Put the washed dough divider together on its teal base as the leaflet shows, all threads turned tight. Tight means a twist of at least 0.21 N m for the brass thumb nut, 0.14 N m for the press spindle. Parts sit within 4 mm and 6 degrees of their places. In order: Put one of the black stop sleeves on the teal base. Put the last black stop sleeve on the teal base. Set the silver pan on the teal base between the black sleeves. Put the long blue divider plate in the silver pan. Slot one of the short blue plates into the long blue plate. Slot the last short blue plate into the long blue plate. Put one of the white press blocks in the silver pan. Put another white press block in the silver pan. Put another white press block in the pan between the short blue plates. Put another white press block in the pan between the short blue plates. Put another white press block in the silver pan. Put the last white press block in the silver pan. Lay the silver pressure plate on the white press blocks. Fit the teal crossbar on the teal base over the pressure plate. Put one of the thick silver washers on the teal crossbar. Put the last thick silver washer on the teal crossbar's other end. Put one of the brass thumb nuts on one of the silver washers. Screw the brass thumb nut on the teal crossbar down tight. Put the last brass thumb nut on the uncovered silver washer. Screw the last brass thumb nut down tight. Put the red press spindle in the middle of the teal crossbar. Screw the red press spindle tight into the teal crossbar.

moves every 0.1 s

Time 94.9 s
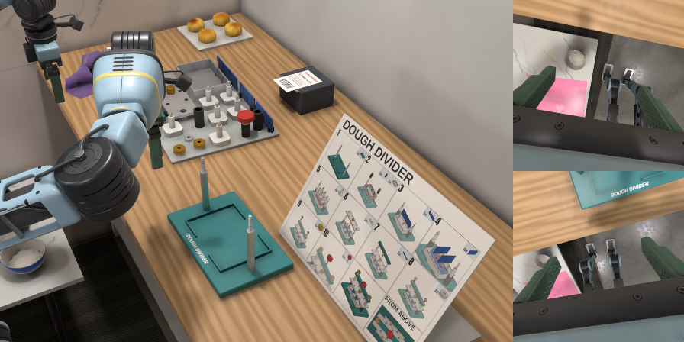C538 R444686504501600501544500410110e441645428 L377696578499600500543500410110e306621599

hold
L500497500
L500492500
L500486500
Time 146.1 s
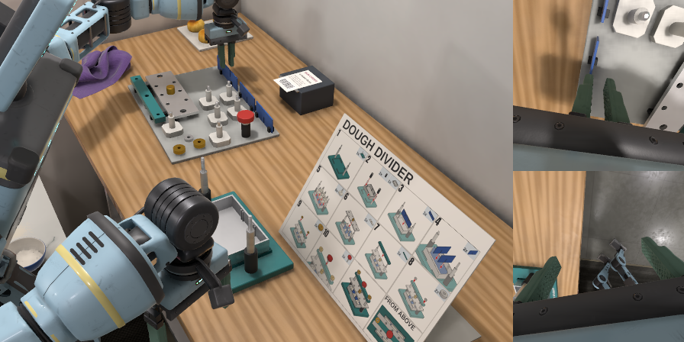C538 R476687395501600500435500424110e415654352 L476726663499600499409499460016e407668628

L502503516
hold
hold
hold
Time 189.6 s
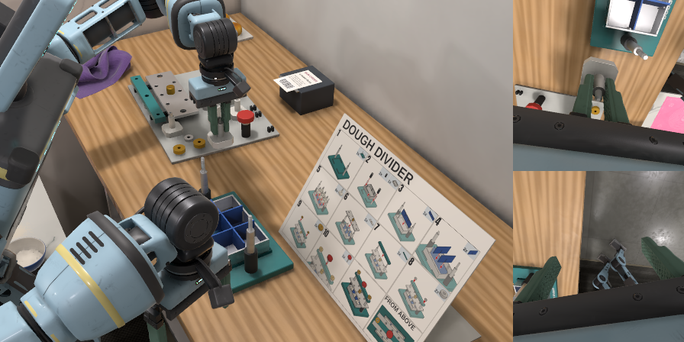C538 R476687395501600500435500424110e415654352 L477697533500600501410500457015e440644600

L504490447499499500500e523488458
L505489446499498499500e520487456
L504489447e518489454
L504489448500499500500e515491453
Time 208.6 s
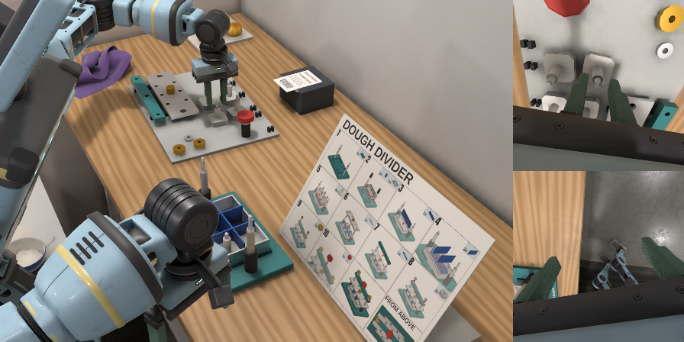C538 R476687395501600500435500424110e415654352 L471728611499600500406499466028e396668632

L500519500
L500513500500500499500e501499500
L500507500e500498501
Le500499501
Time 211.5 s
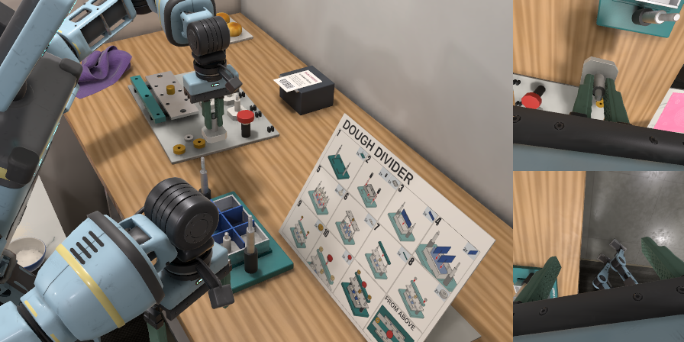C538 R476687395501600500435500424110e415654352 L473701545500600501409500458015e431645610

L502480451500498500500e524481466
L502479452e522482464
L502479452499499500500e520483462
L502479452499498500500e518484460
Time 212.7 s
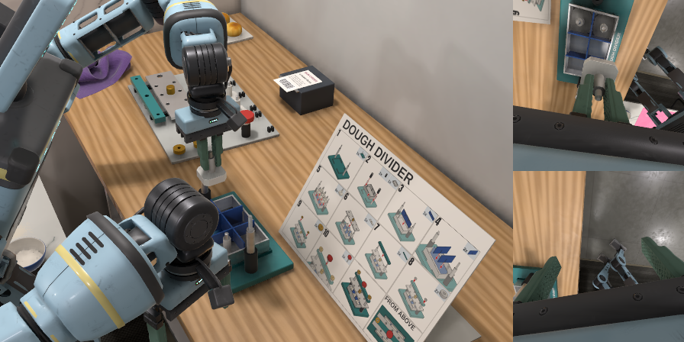C538 R476687395501600500435500424110e415654352 L475692494500600502412500453015e451634567

L500551499e510523501
L500550500e509523501
L500545501e508521499
L499533500e505514499
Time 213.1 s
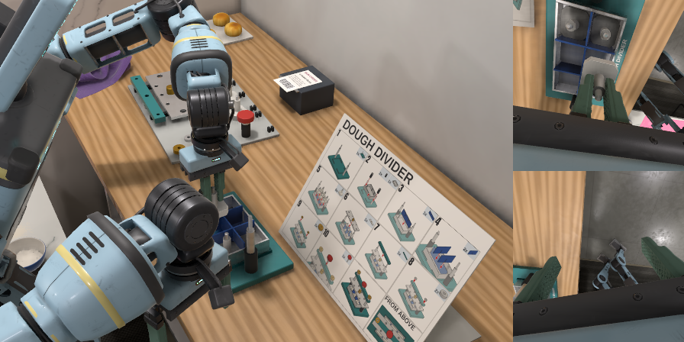C538 R476687395501600500435500424110e415654352 L475713494499600501412500452015e455643567

L500522500
L500510500
hold
hold
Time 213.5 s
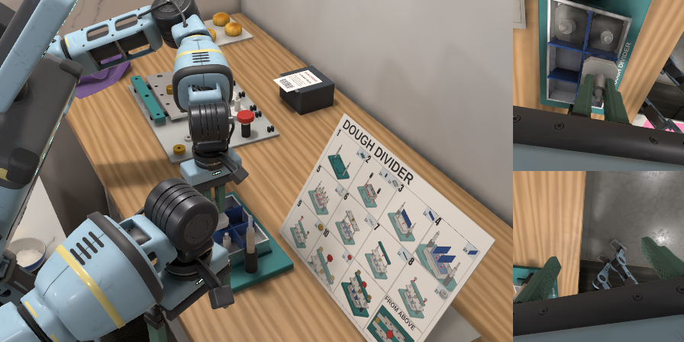C538 R476687395501600500435500424110e415654352 L475719494500600501412500452015e456646567

hold
L500501501
L500503501
L500505501
L500506500500501500500
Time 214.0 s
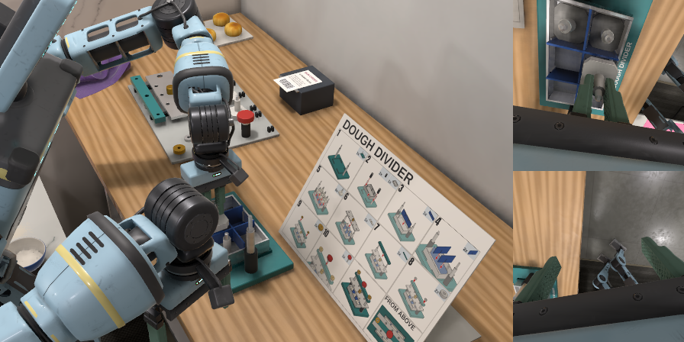C538 R476687395501600500435500424110e415654352 L475721494500600501412500452015e456647567

L500505500
L500503500
hold
hold
hold
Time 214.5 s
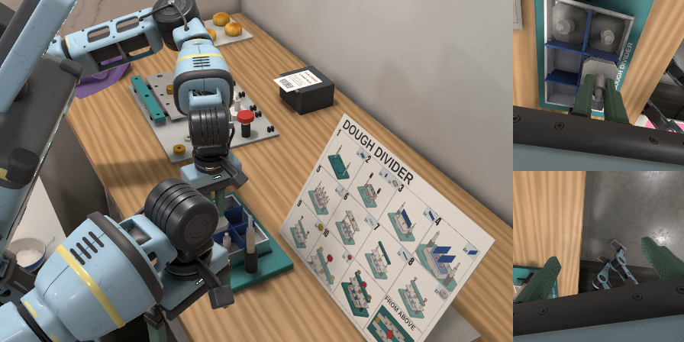C538 R476687395501600500435500424110e415654352 L475722494500600501412500453015e457648567

L500504500
L500509500
L500515500
L500518500
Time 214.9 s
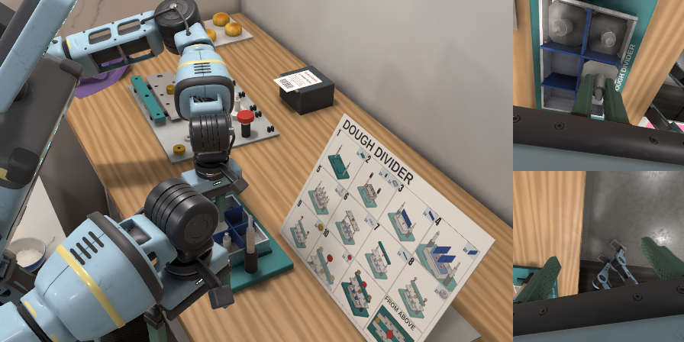C538 R476687395501600500435500424110e415654352 L475727494499600501412500453015e457650566

L500516500
L500513500
L500509500
L500506500500499500500
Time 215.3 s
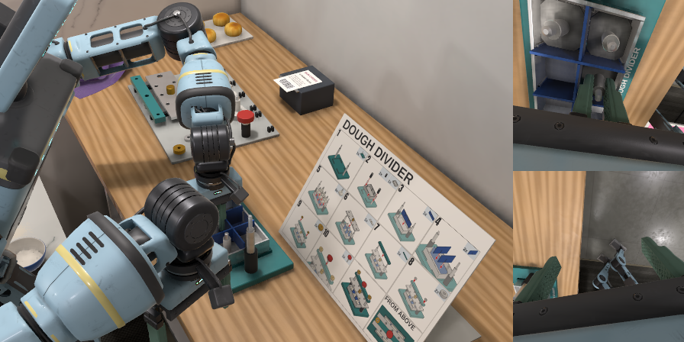C538 R476687395501600500435500424110e415654352 L475732494500600500412500453015e458653566

hold
L500501500500500500500
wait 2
L500501500500500500510
L500501500500500500507
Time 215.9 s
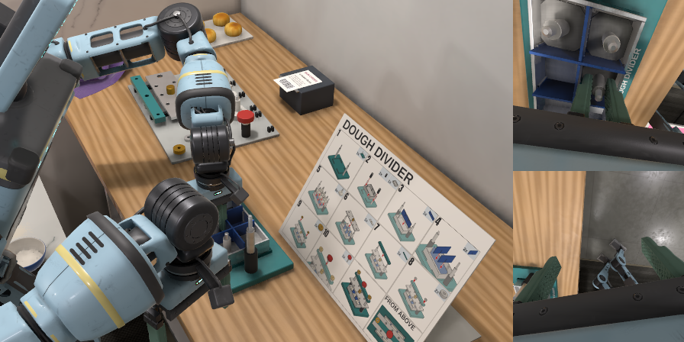C538 R476687395501600500435500424110e415654352 L475732494500600501412500452024e458653566

hold
hold
L500496500
L500488500e498491500
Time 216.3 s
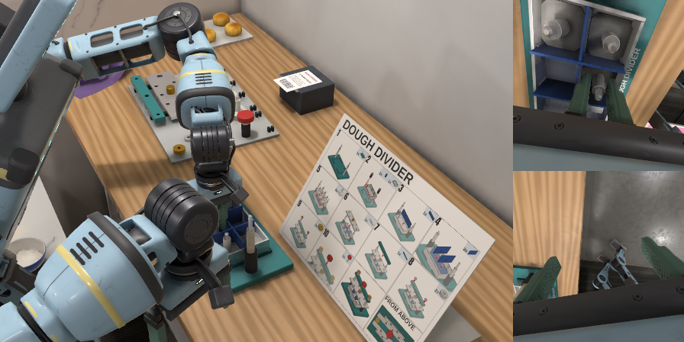C538 R476687395501600500435500424110e415654352 L475731494500600501412500452022e458653566

L500476500e496485503
L500463500e494479503
L500454500e492476505
L500449500e491475503
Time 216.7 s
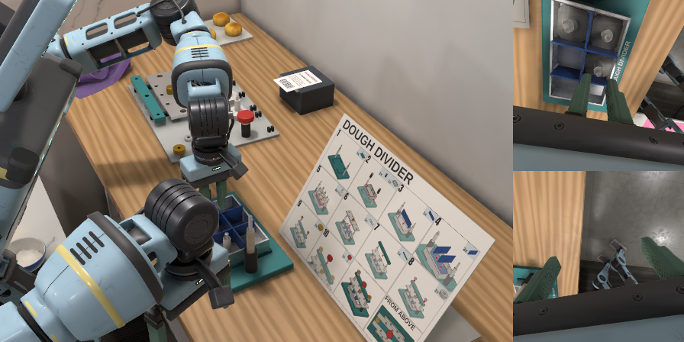C538 R476687395501600500435500424110e415654352 L475714494500600500412500452022e456645567

L500453504
L501459511
L502474523
L503490536e489496531
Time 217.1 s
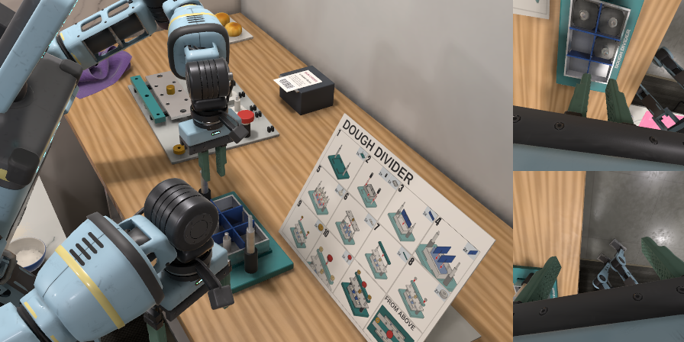C538 R476687395501600500435500424110e415654352 L475699501500600501412500452022e452638572

L503501546e487502539
L504506551e485507542
L504509553e483511542
L504509552e481512540
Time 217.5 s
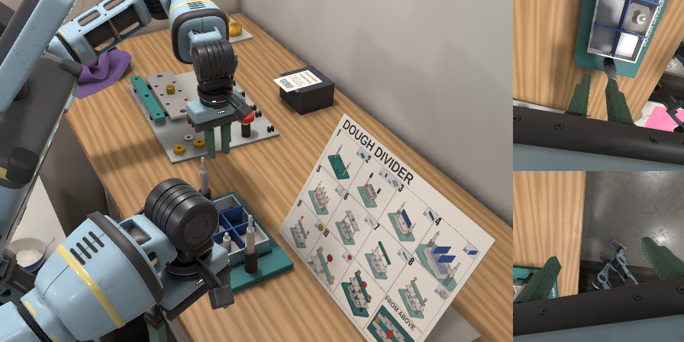C538 R476687395501600500435500424110e415654352 L477702523500600500412500452022e445640590

L503509552501499500500e478511539
L503509552e477511536
L504509553e476513534
L504509553e474513532
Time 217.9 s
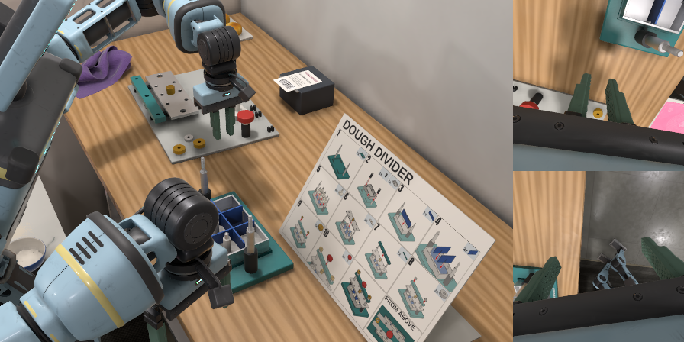C538 R476687395501600500435500424110e415654352 L478706545500600501412500452022e435646606

L503509552e474514529
L504508552e474513526
L504509552e475514523
L504509553e475512520
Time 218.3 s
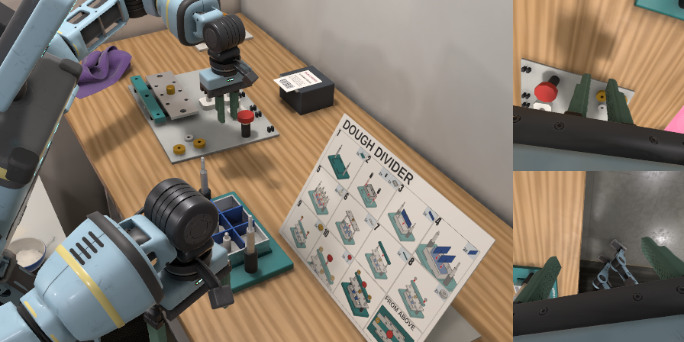C538 R476687395501600500435500424110e415654352 L480710568499600500412500452022e424652618

L504509553500499500500
L504508552
L503509552
L504509552
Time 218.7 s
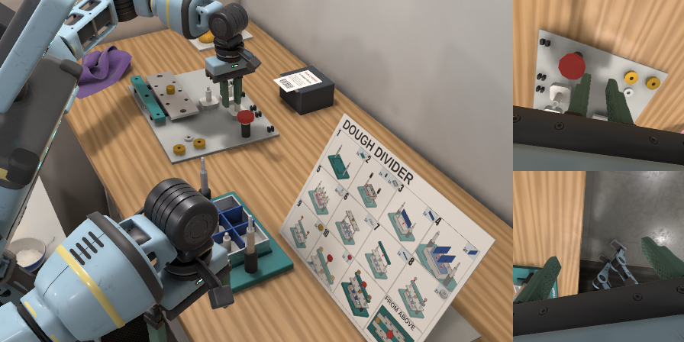C538 R476687395501600500435500424110e415654352 L482713590499600500413499451022e414658625

L504508552e485507508
L504508552e488505506
L504510549e489505505
L503513544501499500500
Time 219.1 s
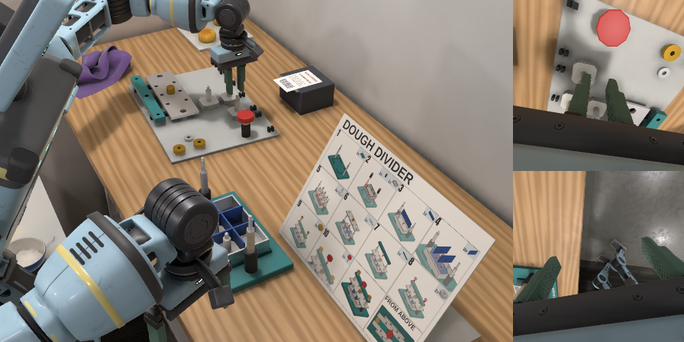C538 R476687395501600500435500424110e415654352 L483717612499600500413499451022e408661628

L502513533
L501512519
L501508509
L501504503
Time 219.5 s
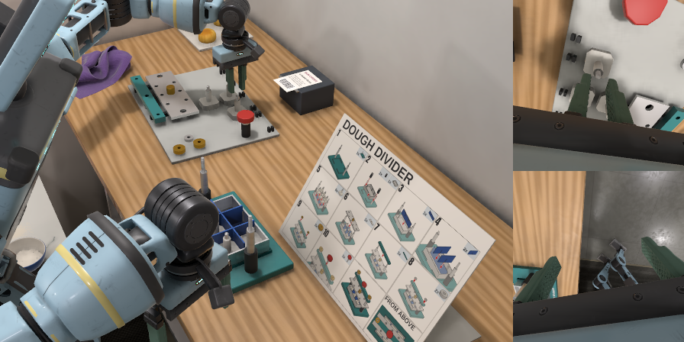C538 R476687395501600500435500424110e415654352 L484722620499600500413499450022e407662628

hold
hold
hold
L500504499500500500506
L500509499
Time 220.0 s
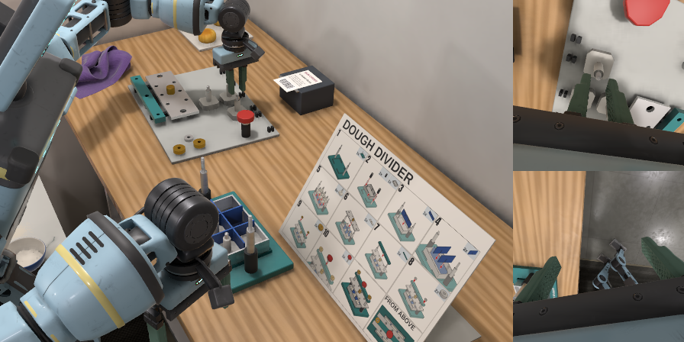C538 R476687395501600500435500424110e415654352 L484723619499600500413500450028e407663628

L500517500
L500522500
L500522500
L500518500
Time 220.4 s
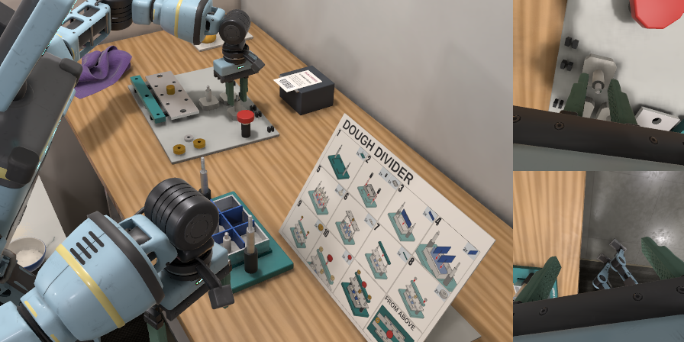C538 R476687395501600500435500424110e415654352 L484732619499600500413499450028e408665628

L500512500
L500507500
hold
hold
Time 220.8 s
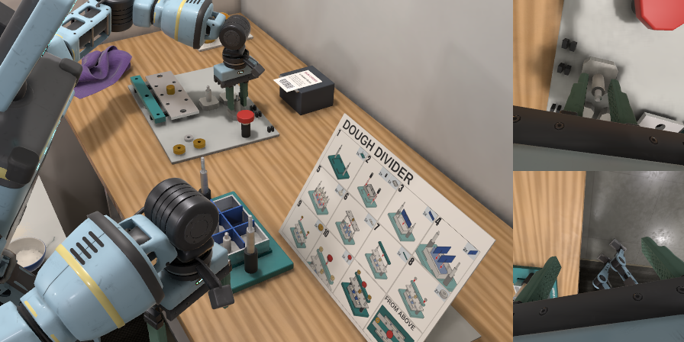C538 R476687395501600500435500424110e415654352 L484734619499600500413499450028e408666628

hold
L500500500500500500472
hold
hold
hold
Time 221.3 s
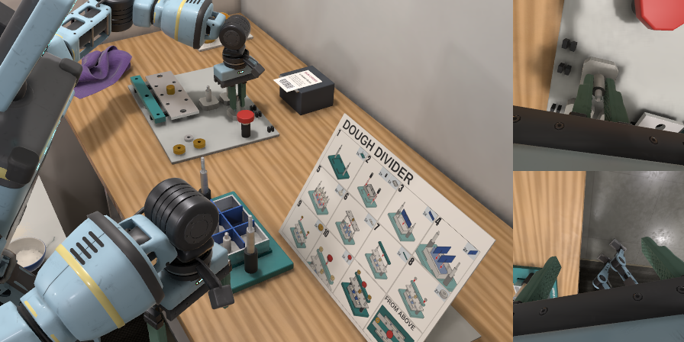C538 R476687395501600500435500424110e415654352 L484734619499600500413499450015e408666628

hold
hold
L500497500
L500491500
L500479500
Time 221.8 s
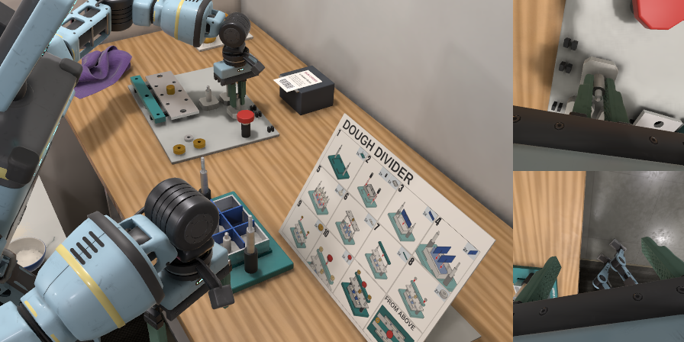C538 R476687395501600500435500424110e415654352 L484732619499600500413499450015e408665628

Re500501500 L500466499e497490500
L500461494e498489500
L500463485e501488498
L501474473
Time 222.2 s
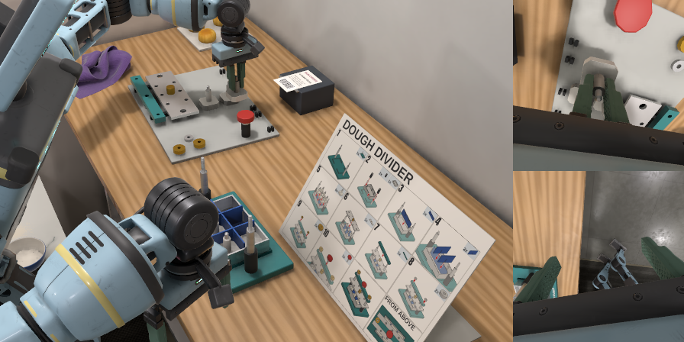C538 R476687395501600500435500424110e415654352 L484718617500600500413500450015e407661628

L501487460
L501496451500501500500
L501499447
L501500446
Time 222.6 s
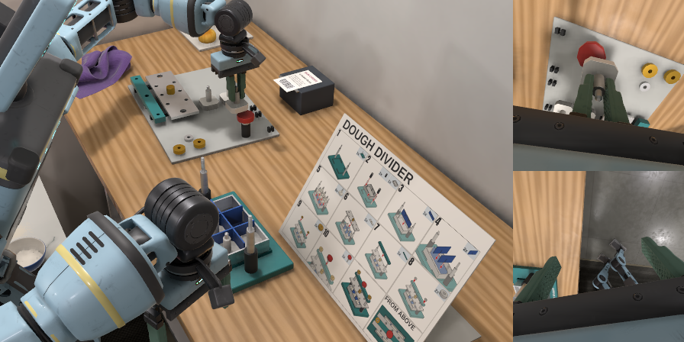C538 R476687395501600500435500424110e415654352 L484714594500600501413500451015e413659625

L502501446e522491487
L502500447e524487484
L501500447
L501500446
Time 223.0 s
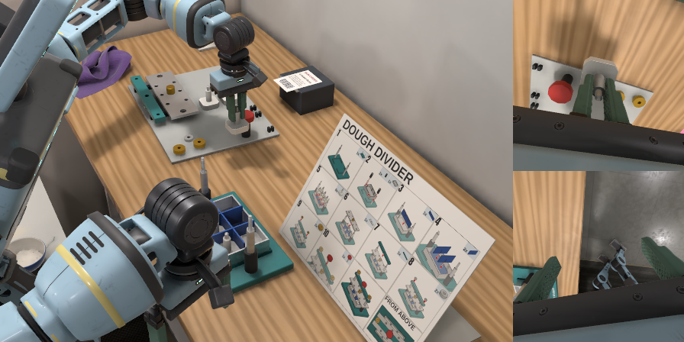C538 R476687395501600500435500424110e415654352 L485715571499600501413500451015e423654619

L501501446499501500500
L502500446e528490474
L501500446
L501499446
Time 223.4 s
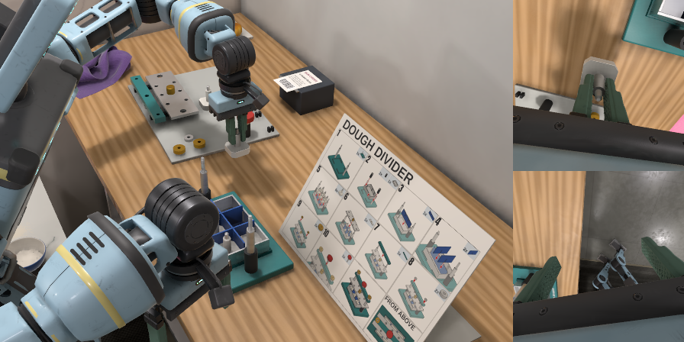C538 R476687395501600500435500424110e415654352 L485715548500600501412500452015e435651608

L501501446
L502500447e526493464
L501500447500501501500e525493460
L501500446e523494458
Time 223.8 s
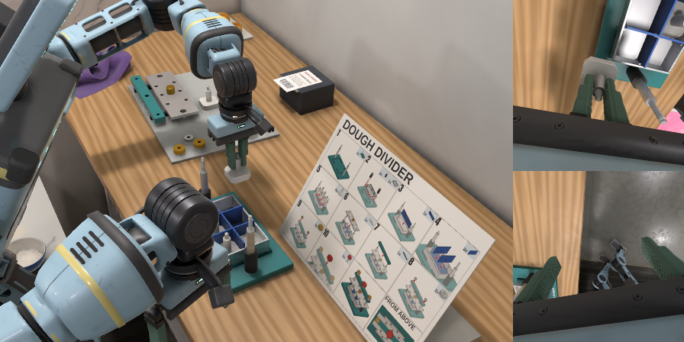C538 R476687395501600500435500424110e415654352 L486715524499600501412500452015e447648592

L501501446
L502501449
L501505455
L501508467
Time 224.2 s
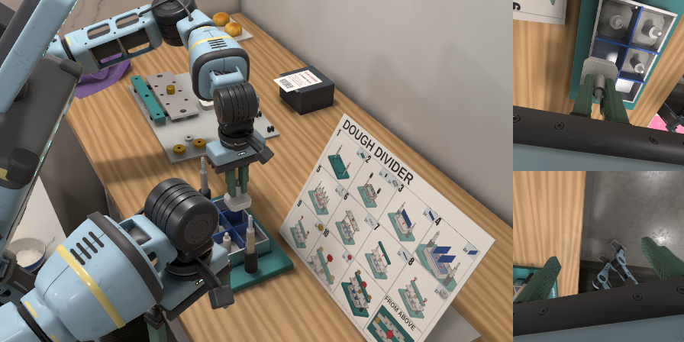C538 R476687395501600500435500424110e415654352 L487717504499600501412500452015e455649574

L500509480e505503484
L500507491e502500492
hold
hold
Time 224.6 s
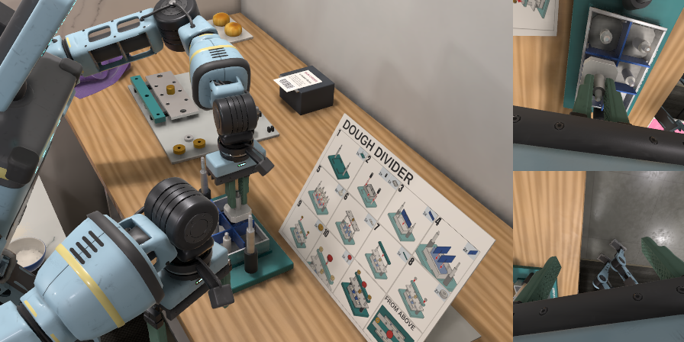C538 R476687395501600500435500424110e415654352 L487719500499600501412500452015e457649569

L500501501
hold
hold
L500501500
L500502500
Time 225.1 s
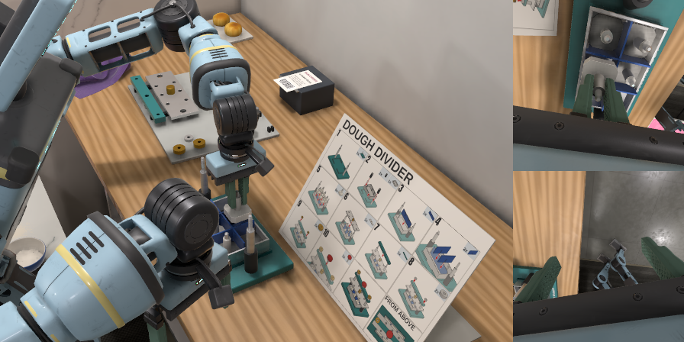C538 R476687395501600500435500424110e415654352 L487719500499600501412500452015e457650569

L500504500
L500506501
L500505500
L500503500
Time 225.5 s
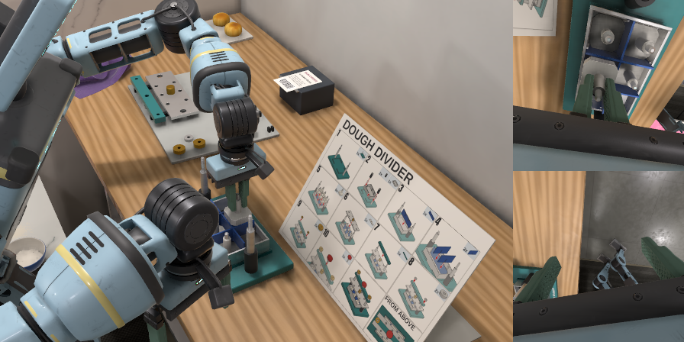C538 R476687395501600500435500424110e415654352 L487721500499600501412500452015e457651569

L500502500
hold
hold
hold
L500503500
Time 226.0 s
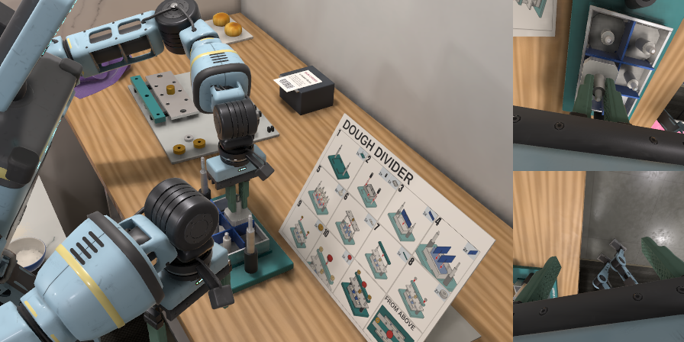C538 R476687395501600500435500424110e415654352 L487722500499600501412500452015e457651569

L500508500
L500514500
L500518500
L500517500
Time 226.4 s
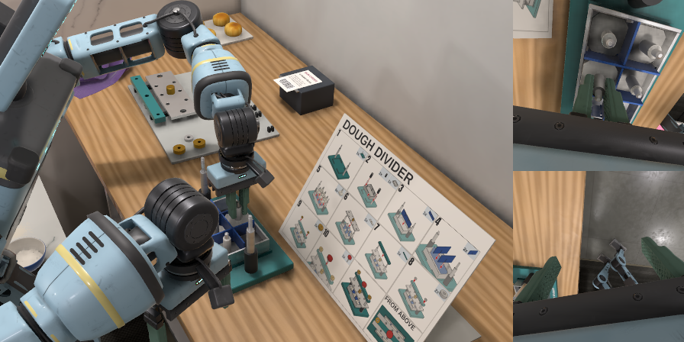C538 R476687395501600500435500424110e415654352 L487727500499600501412500452015e458654569

L500514500
L500509500
L500505500
hold
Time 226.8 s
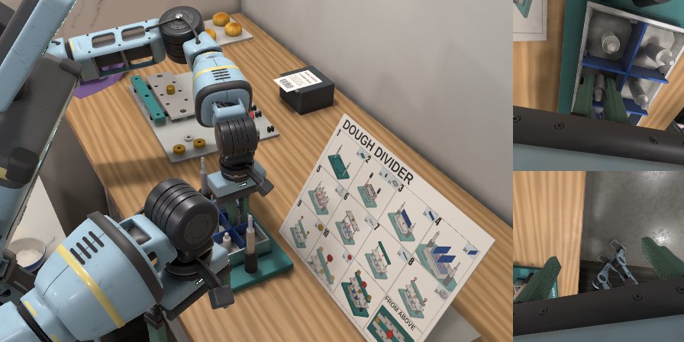C538 R476687395501600500435500424110e415654352 L487732500499600501412500452015e458657569

L500501500
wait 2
L500501500499500500510
L500501500500500500507
hold
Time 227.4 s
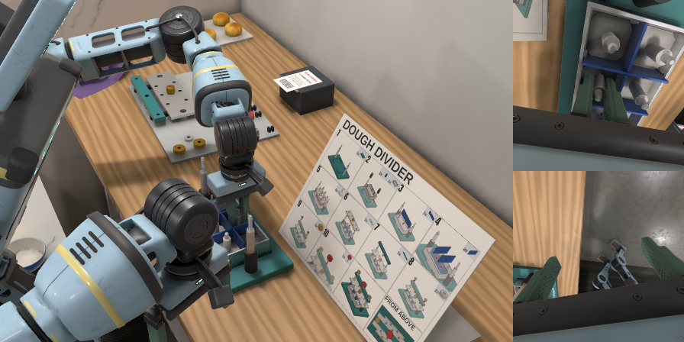C538 R476687395501600500435500424110e415654352 L487732500499600501412500452015e458657569

hold
hold
hold
hold
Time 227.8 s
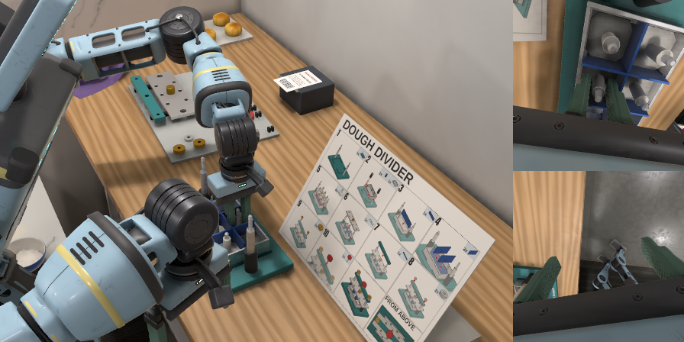C538 R476687395501600500435500424110e415654352 L487732500499600501412500452022e458657569

hold
L500495500e499493500
L500487500
L500476500
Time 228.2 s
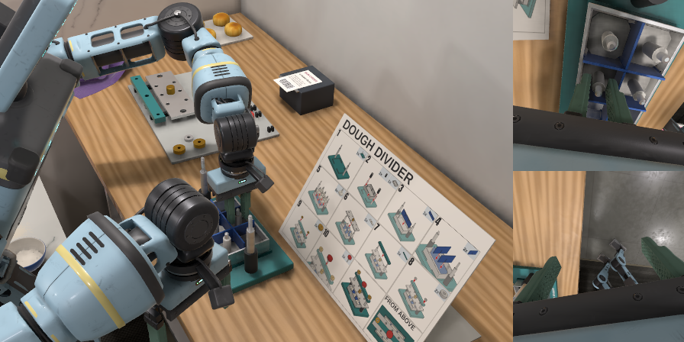C538 R476687395501600500435500424110e415654352 L487728500499600501412500452022e458655569

L500463500
L499458505
L498463514e491480514
L495476526500501500500e488485525
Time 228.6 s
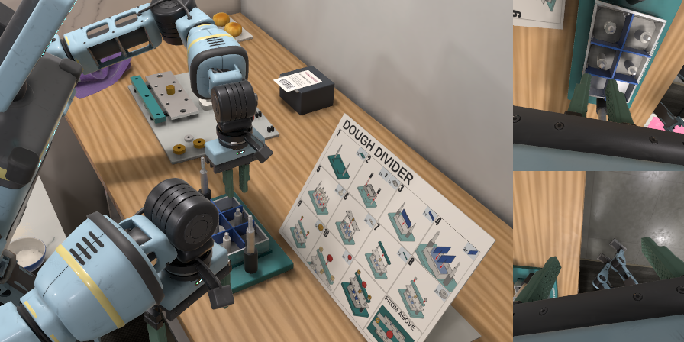C538 R476687395501600500435500424110e415654352 L486712504500600501412500453022e455647572

L493489540e486495536
L491500549e483502543
L491503552500501500500e479503545
L491506552e476504544
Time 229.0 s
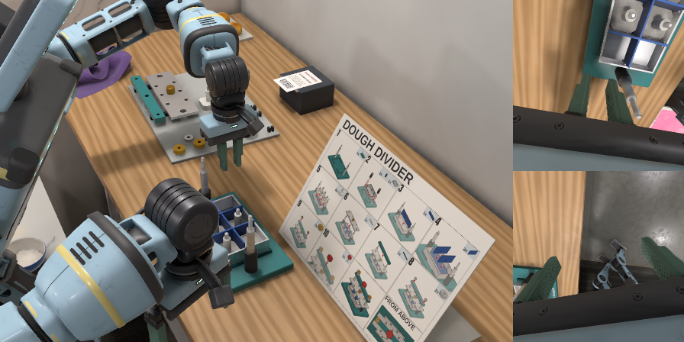C538 R476687395501600500435500424110e415654352 L482712525500600501411500454022e447646590

L491505553
L491505553500501501500
L491505553
L491505553501501500500e468510535
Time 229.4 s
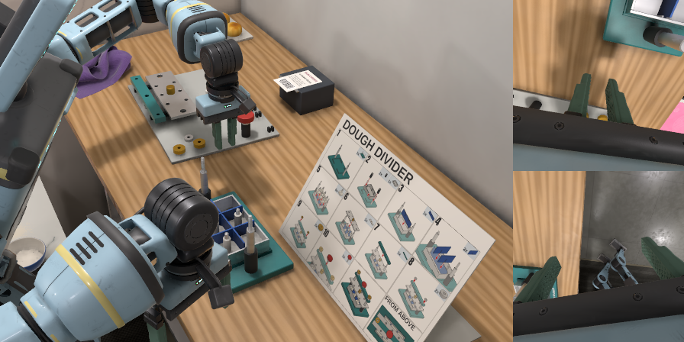C538 R476687395501600500435500424110e415654352 L478714548499600500411499455022e435650608

L491505553501501500500e465508533
L491505553e464510530
L490505553500501500500e464514527
L490505553e464516524
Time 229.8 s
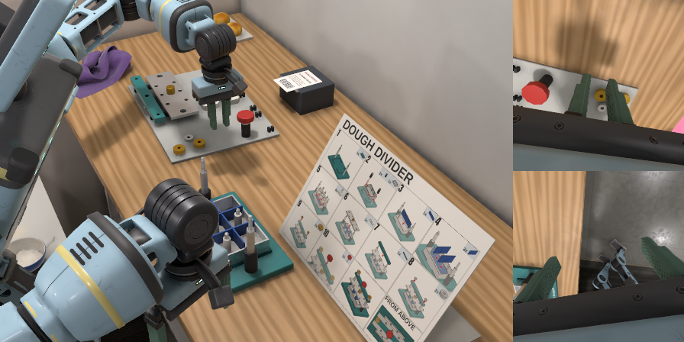C538 R476687395501600500435501424110e415654352 L474716571500600500410500456022e419655621

L491505553500501500500e463513521
L491505554501501500500
L491504552501501500500
L491505553
